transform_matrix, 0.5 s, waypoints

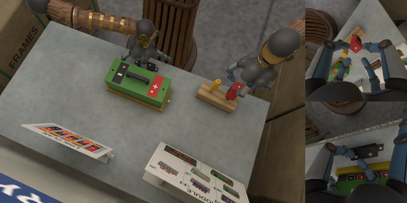R 444 42 846, 3 -6 -100, 87 50 0, 19, tips 0 -20 163, 144 0 159, 0 19 163, -142 0 161. L 488 506 1091, 0 0 -100, 8 100 0, 57, tips 0 38 178, 38 0 178, 0 -38 178, -38 0 178. Base. Camera 941 303 1897, -29 -12 -95, -38 92 0
right matrix: -0.496 0.868 0.034 0.444 0.865 0.497 -0.064 0.042 -0.072 -0.002 -0.997 0.846; gripper: 0.019; thumb: 0.000 -0.020 0.163; index: 0.144 0.000 0.159; middle: 0.000 0.019 0.163; ring: -0.142 0.000 0.161
left matrix: -0.997 0.076 -0.001 0.488 0.076 0.997 0.000 0.506 0.001 0.000 -1.000 1.091; gripper: 0.057; thumb: 0.000 0.038 0.178; index: 0.038 0.000 0.178; middle: 0.000 -0.038 0.178; ring: -0.038 0.000 0.178
base: 0.000 0.000 0.000

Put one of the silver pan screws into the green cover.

right matrix: -0.496 0.868 0.036 0.443 0.865 0.497 -0.063 0.042 -0.072 0.000 -0.997 0.842; index: 0.147 0.000 0.157; ring: -0.143 0.000 0.159
left matrix: -0.997 0.076 0.000 0.488 0.076 0.997 0.000 0.506 0.000 0.000 -1.000 1.091; index: 0.039 0.000 0.178
